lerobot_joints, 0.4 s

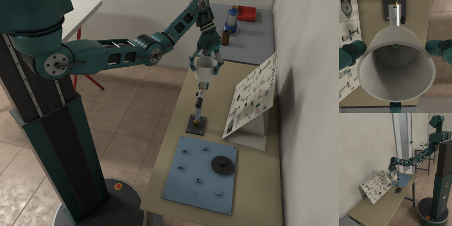R joints -86 65 52 -43 -109 -110, 187 571 1099, 0 0 -100, -100 2 0, 87, tips 0 -51 152, 45 26 153, -45 26 152. Torso joints 718. Base. Camera 718 -205 1735, -49 52 -70, 71 70 2
{"j1.pos": -86.3, "j2.pos": 65.3, "j3.pos": 52.1, "j4.pos": -42.6, "j5.pos": -109.3, "j6.pos": -109.9, "grip.pos": 59, "thumb_x.pos": 0.0, "thumb_y.pos": -51.3, "thumb_z.pos": 152.4, "index_x.pos": 45.5, "index_y.pos": 26.3, "index_z.pos": 152.7, "middle_x.pos": -44.5, "middle_y.pos": 25.7, "middle_z.pos": 152.5, "t1.pos": 717.6, "forward.pos": 0.0, "left.pos": 0.0, "turn_left.pos": 0.0}

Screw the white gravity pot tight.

{"j1.pos": -83.1, "j2.pos": 54.7, "j3.pos": 76.5, "j4.pos": -20.9, "j5.pos": -95.7, "j6.pos": -155.2, "grip.pos": 59, "thumb_x.pos": 0.0, "thumb_y.pos": -50.4, "thumb_z.pos": 152.4, "index_x.pos": 45.4, "index_y.pos": 25.8, "index_z.pos": 152.7, "middle_x.pos": -44.4, "middle_y.pos": 25.2, "middle_z.pos": 152.4, "t1.pos": 717.6, "forward.pos": 0.1, "left.pos": 0.0, "turn_left.pos": 0.0}
